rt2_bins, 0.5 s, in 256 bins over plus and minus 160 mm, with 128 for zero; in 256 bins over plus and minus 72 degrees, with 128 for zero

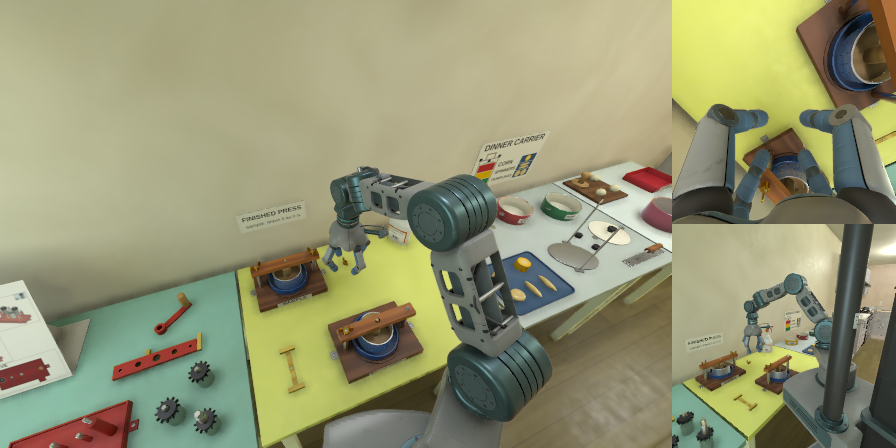R 558 155 878, -1 0 -100, -57 82 0, 64, tips 0 -41 158, 41 0 158, 0 41 158, -41 0 158. Base. Camera 23 166 1521, 74 3 -68, 4 -100 0

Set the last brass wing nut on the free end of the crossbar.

0 202 129 88 129 129 120 154 128 128 128 128 128 128 128 128 128 128 128 128 128 128 128
